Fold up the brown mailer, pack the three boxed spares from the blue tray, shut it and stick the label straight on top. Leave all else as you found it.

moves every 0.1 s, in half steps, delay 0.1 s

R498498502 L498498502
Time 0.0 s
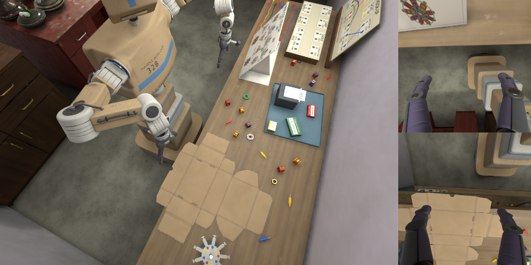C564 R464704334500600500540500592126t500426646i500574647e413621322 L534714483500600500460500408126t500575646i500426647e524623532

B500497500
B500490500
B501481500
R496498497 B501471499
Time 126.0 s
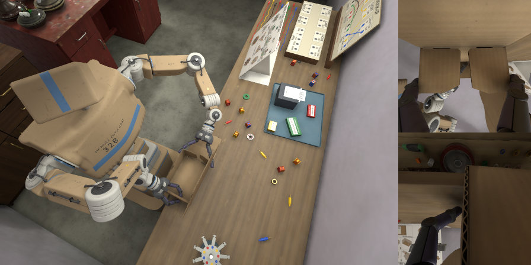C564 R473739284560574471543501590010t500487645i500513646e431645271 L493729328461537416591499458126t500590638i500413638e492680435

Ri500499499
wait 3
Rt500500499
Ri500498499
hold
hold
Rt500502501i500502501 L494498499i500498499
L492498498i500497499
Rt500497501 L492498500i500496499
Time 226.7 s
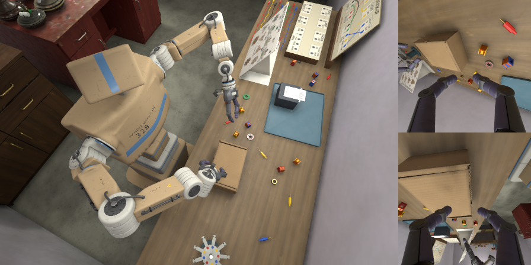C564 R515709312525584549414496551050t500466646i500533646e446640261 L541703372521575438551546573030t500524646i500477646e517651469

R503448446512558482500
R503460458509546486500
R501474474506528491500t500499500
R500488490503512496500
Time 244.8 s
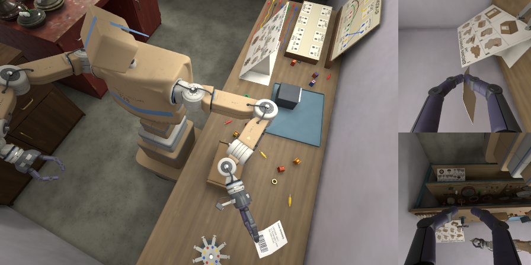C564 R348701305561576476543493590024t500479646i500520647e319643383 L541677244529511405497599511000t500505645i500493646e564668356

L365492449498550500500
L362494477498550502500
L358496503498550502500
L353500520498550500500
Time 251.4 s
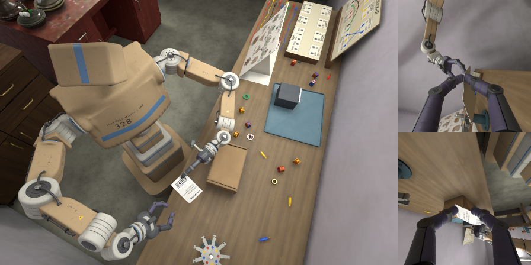C564 R470701268546576546436493576024t500479646i500520647e386642273 L483700302430500429481597518000t500506645i500493646e532685409

B501499509
B504499512
B508498526
B513497542
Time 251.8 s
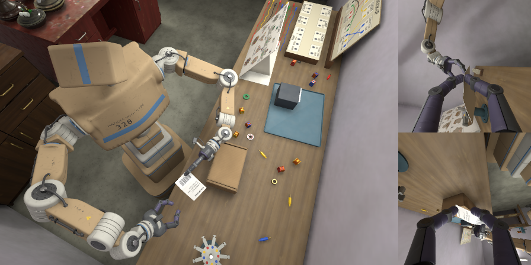C564 R475701269545576548432493573024t500479646i500520647e391642271 L487700304433500426481597517000t500506645i500493646e532685413

B517497555
B521496567
B522496572
B522496572
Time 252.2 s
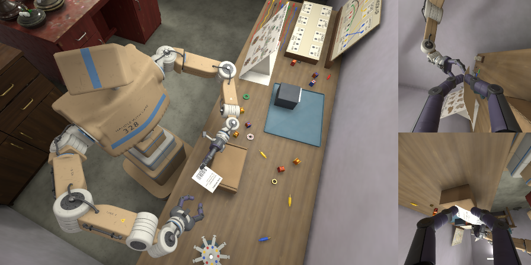C564 R499701276536576555421493561024t500479646i500520647e413642264 L505700312446500416478597514000t500506645i500493646e530685426

B522496569
B518497558
B515497547
B509498530
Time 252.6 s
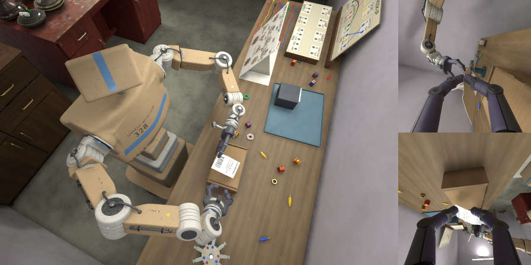C564 R523701288525576561411493546024t500479646i500520647e441642261 L522700325462500407476597510000t500506645i500493646e526685442

B504499514
hold
hold
hold
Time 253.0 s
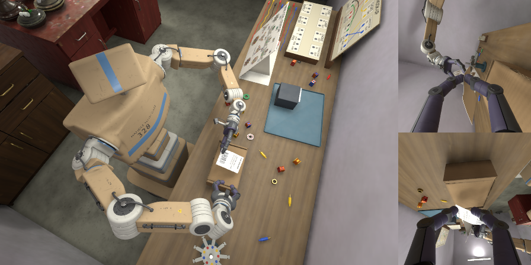C564 R527701291523576561410493542024t500479646i500520647e449642260 L525700328466500406475597508000t500506645i500493646e524685447

hold
hold
hold
R499500506 L496504497
R500502512498500498500 L498512491
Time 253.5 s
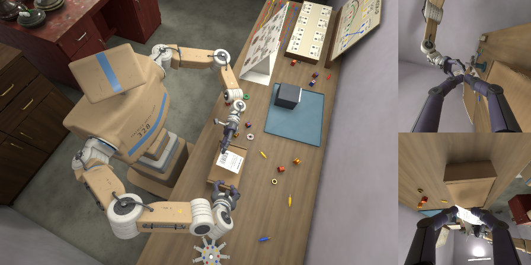C564 R527701291523576561410493542024t500479646i500520647e449642261 L525700328466500406475597508000t500506645i500493646e524685446

R504506521497500495500 L499524485
R505508526497500493500 L500530482
R506510530497500493500 L499532485
R508512530499500494500 L498530491502500502500
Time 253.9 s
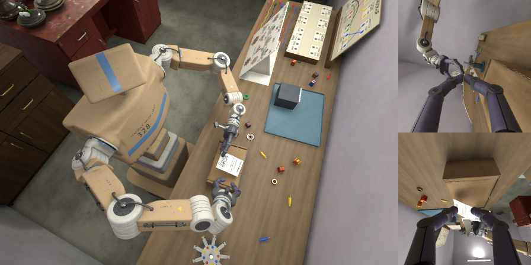C564 R528703294525576560409496542024t500479646i500520647e449643260 L525705325466499406475597508000t500506645i500493646e524688443

R508512530499498494500 L496522499504500509500
R508514530 L495516503507500518500
R508514530498500498500 L496510507509500524500
R510516529 L496506507510500531500
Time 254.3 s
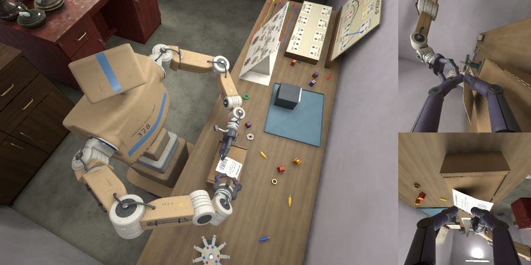C564 R530706300527575560409500541024t500479646i500520647e451645261 L525710324466500406469595511000t500506645i500493646e523691441

R511514527 L497504505511500533500
R511514527 L497506504511500533500
R509514526 L499504504511498533500
R509514526 L498504502511500533500
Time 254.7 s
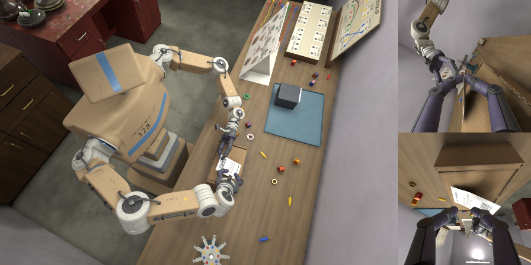C564 R533710306527576559409500542024t500479646i500520647e454647263 L524712325466499406449584518000t500506645i500493646e522694442

R509516526 L498502502510500531500
R509516524 L498504500509500524500
R506510520 L498502500505500515500
R503504513 L498498500502500509500
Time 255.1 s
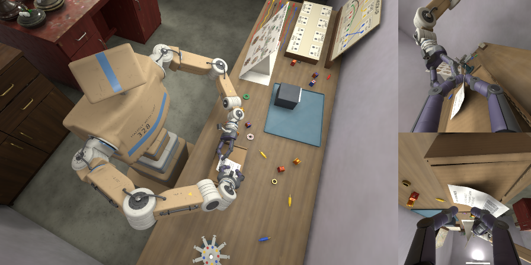C564 R536713311527576559409500542024t500479646i500520647e457650266 L525714325466499406432570524000t500506645i500493646e521696442

R500502508
hold
hold
hold
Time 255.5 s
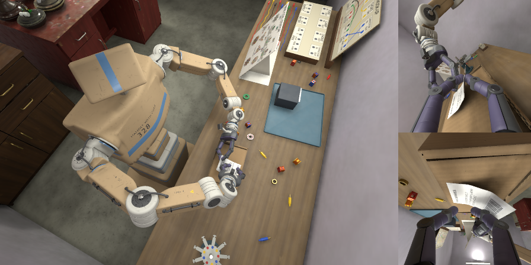C564 R537714313528576559409500542024t500479646i500520647e458651267 L525714325466499406429567524000t500506645i500493646e521697442

R496500499 L496498499503504495500
R494504499500500498500 L496500499508508491500
R494508499 L496500497513512486500
R494510501499500496500 L496504497518516483500
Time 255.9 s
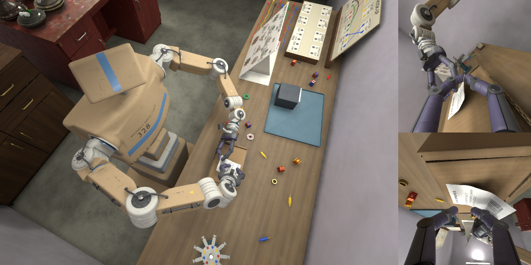C564 R536715313528575560409501542024t500479646i500520647e458651267 L524714325463503407433568529000t500506645i500493646e521695441

R494512499 L496502497520518482500t500495499
R492514498499500496500 L496502497521520480500
R492516498 L496502499520520482500
R494516501498500498500 L496502499517518485500t500496498
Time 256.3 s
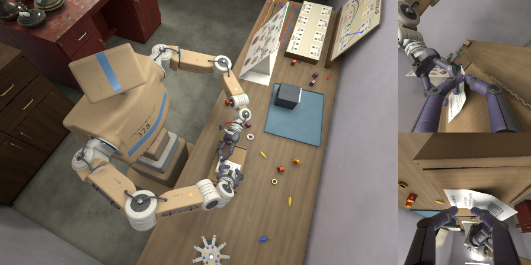C564 R536718312530575559409503542024t500479646i500520647e457653265 L524716324453521414447571546000t500506646i500493647e525685435

R494518501 L496500501510512490500
R496520501 L498498502505506495500i500508497
R496522499 Lt500494497i500510496
R496524499i500502501 Lt500492496i500511495
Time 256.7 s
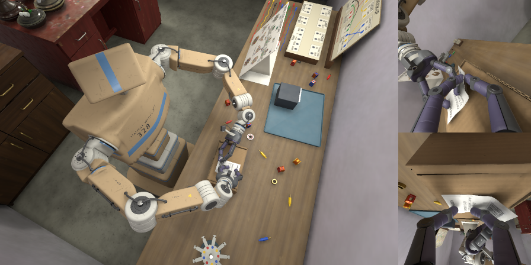C564 R535721313531575559409504542023t500479646i500519645e456654264 L524717324448530420455570555000t500507646i500494646e526679430

R496524497 Lt500491495i500511494
R496524499i500502502 Lt500489495i500513494
Rt500503499i500498500 Li500514493
Rt500507498i500492498 Lt500489495
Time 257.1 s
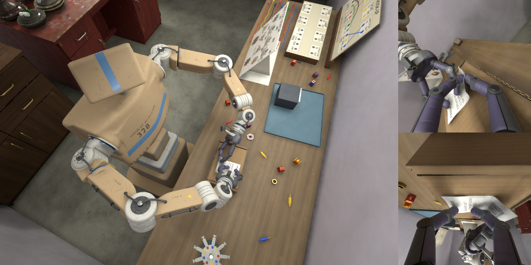C564 R536721313531574559409505541023t500480646i500520645e456655264 L524717324448530420455570555000t500507646i500494646e526679429

Rt500511497i500486496
Rt500510497
hold
R485522501t500494502i500511504
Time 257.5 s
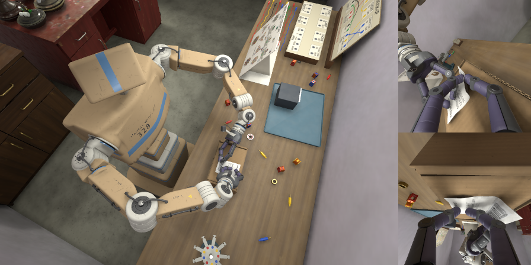C564 R537721312533574559409507542007t500485644i500508642e457655264 L524717324448530420455570555000t500506646i500494646e526679429

R488522500t500491504i500513505 Lt500490495i500512494
R490522500t500490504 Lt500489495i500514493
Rt500490505i500511504
R498498500500500500500t500489505i500512504 L498498500500500500500
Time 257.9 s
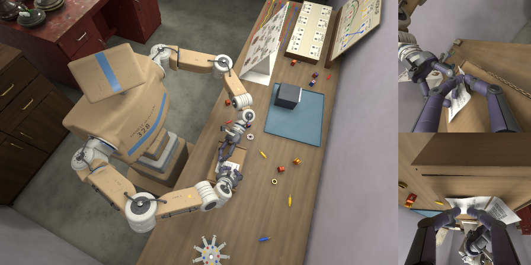C564 R536721313532574559409507542011t500485643i500512643e456655263 L524717324448530420455570555000t500506646i500494646e526679429

Rt500488505i500514505
Rt500489504i500512504
Rt500497501i500509503
Rt500503499
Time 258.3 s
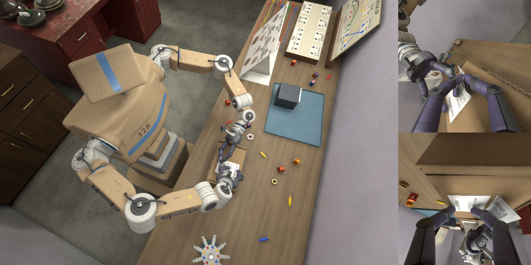C564 R536721312533574559409507542030t500473649i500519646e456655263 L524717324448530420455570555000t500506646i500494646e526679429

Rt500505498
R493516505499500504500t500505498
R489532506498500508500
R489538506t500502499i500509503
R489538506t500503499
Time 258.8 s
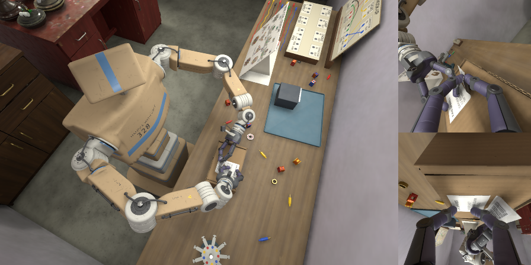C564 R536721312532574559409506542025t500477647i500519646e456655263 L524717324448530420455570555000t500506646i500494646e526679429

R489538504t500504499
Rt500505499i500511504
Rt500506499i500512504
Rt500507499
Ri500512505 Lt500490495i500512494
Rt500508499i500513505 Lt500496498i500506498
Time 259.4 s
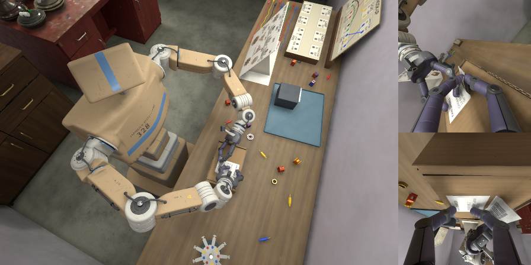C564 R536721312532573560409506542026t500476646i500519645e456656263 L524717324448530420455570555000t500506646i500494646e525679429

L496496499502502502500t500501500i500499500
Rt500509499 L494496499505504503500t500503500i500497500
Ri500513505 L492494498507506506500t500504500i500495500
Rt500509499 L492494498509506508500t500509500i500491500
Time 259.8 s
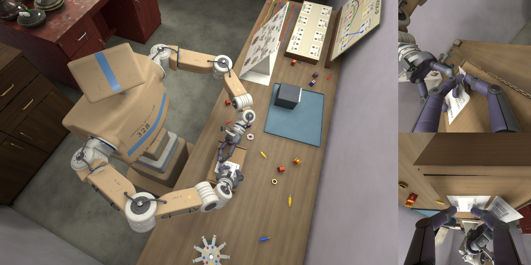C564 R536721312533573560409506542026t500477646i500519645e456655263 L523717324447530421455569557000t500508646i500493646e525678428

Ri500513505 L490496500508506512500t500509499
Rt500509498 L485498503509504514500t500507499
Rt500509498i500513505 L480500506508504518500t500505500
L474498509507504518500
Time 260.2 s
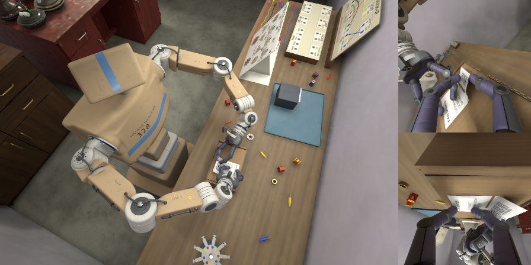C564 R537721312533573560409506542025t500478647i500520646e456655263 L522718324442531425452562562015t500516645i500485646e525678424

Rt500509497i500512505 L467496511505502513500
R491540502494502507500t500507498i500510505 L463492513501500504500
L456484515498500498500t500505502
Rt500501500i500507505 L454478515495502495500t500507503
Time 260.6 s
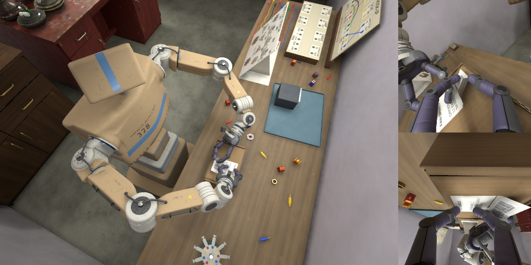C564 R536721313530573561409503541022t500485645i500524646e457655264 L518718325440529425447556564013t500513643i500484647e525679426

Rt500494501 L473482513495498493500t500499501
Rt500493501i500508505 L487490505497500495500
Rt500492501i500508505
Rt500493502i500507505 L500498500t500499500
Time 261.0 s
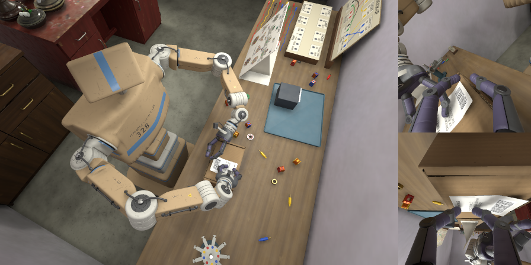C564 R535721313530574561409502541021t500484645i500522647e457656264 L511714328441529425450560562017t500518646i500484647e526679433

Rt500493502
Ri500506505
Rt500494502
Ri500506504
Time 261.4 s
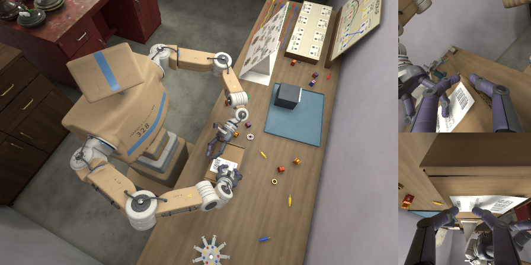C564 R535721313530574561409502541025t500481645i500522647e457656264 L511714328441529425450560563016t500517646i500484647e526679433

Rt500495502i500505504 L500500498
Rt500498501
L500500500
Ri500504504
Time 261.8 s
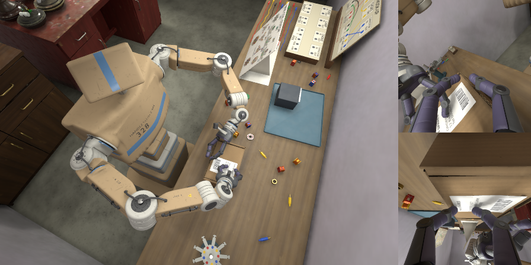C564 R535721313530574561409502541027t500479646i500522647e457656264 L511714327441529425450560563016t500517646i500484647e526679432

hold
R498536500494502501500i500503504 L499496504
R498526502498500502500t500498501 L500490512498500498500
R495514503i500502503 L501480525499498496500
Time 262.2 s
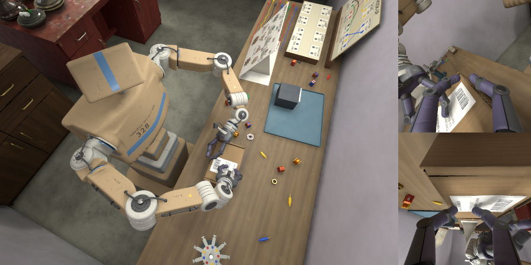C564 R535721313530574561409502541027t500478646i500522647e457656264 L511714328441529425450560563016t500517646i500484647e526679433

R497500505498500500500t500499500 L501468543497498493500
R489488502496502499500 L502458560498498491500
R471482492495500503500t500501500i500503501 L508454571496498491500
R457486483497500505500t500502500i500500499 L515454577498500491500e490462569
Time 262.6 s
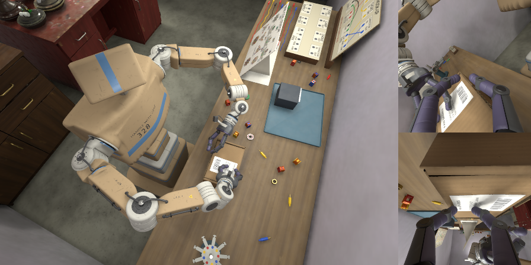C564 R535720313528574561409501541028t500477647i500522650e457655264 L512709335443531424452563561016t500517646i500484647e526676443

R466506485497500505500i500497497 L524454583498500491500
R487524495i500497497 L530454582497502493500
R498528502 L534456583497502495500
R496526501498500498500t500499500 L533460576499502496500
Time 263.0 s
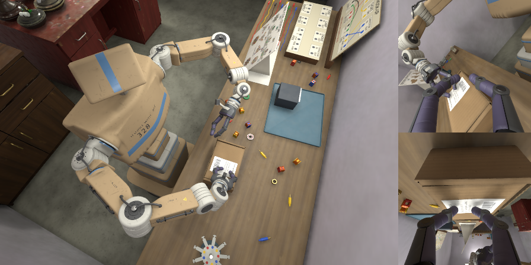C564 R529720311526576560409499541024t500480646i500521647e453653260 L517700352446533422455567559016t500517646i500484647e523669458

R494526501496500489500 L525470558499500496500
R492518500495500487500 L517478536
R494498499494500491500t500497501 L509490516
R501484506t500498501
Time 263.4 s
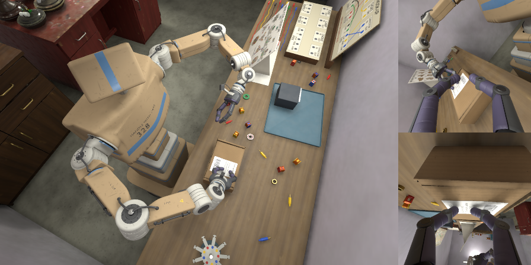C564 R529721311533574559409507541022t500480646i500518645e451655257 L523693365447533422457569558016t500517646i500484647e520665467

R512480539t500499500i500502502
R516486562500500500500t500501500
R509506547
R502522519
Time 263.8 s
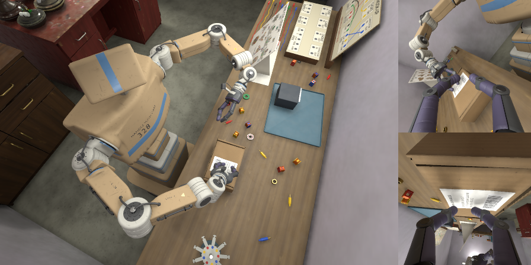C564 R531719317533575557409509541025t500478646i500520647e454653261 L524693365447533422457569559016t500517646i500484647e520664467

R498528500i500500499
R497526495502500502500
R499524494503500513500
R502516492504502521500i500501502
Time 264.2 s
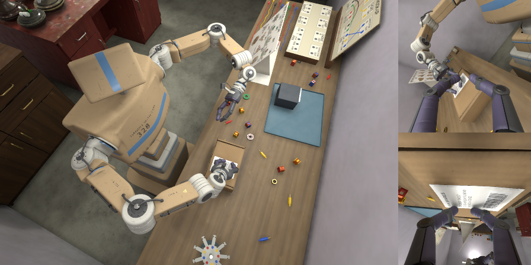C564 R532721321533574559409508541023t500480646i500519645e455655262 L523693365447533422457569558016t500517646i500484647e520664467

R499498494
R482484498
R451482510499500504500t500497501e478480477
R433488519
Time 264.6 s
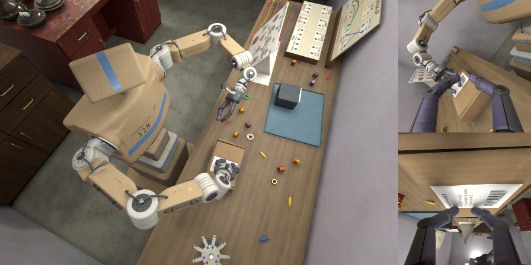C564 R532720320527576560409500541023t500480646i500520647e457654264 L524694365447533422457569559016t500517646i500484647e520665467

R452508514
R480524506
R496528501
R496524499498500498500t500500501
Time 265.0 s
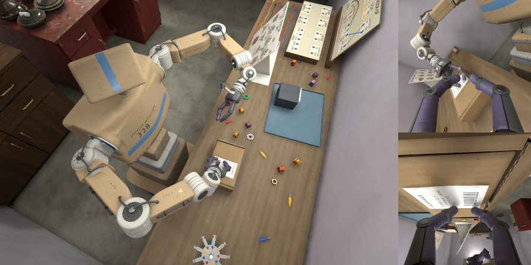C564 R523721323526576560409499541024t500480646i500520647e453653259 L523693365447533422457569558016t500517646i500484647e520664467

R494526499494500489500t500499501
R492518500493500484500i500499500
R494500499494500491500t500498501
R495484485
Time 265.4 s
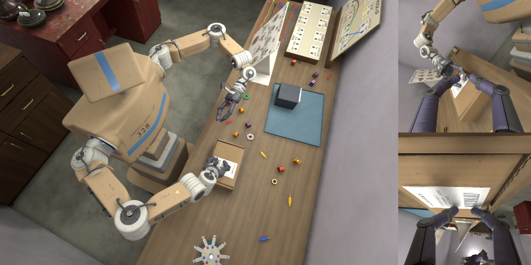C564 R523721323533574559409508541023t500480646i500519645e451654257 L523693365447533422457569558016t500517646i500484647e520664467

R485480454t500500501
R476486438t500501500
R479506455
R491522484
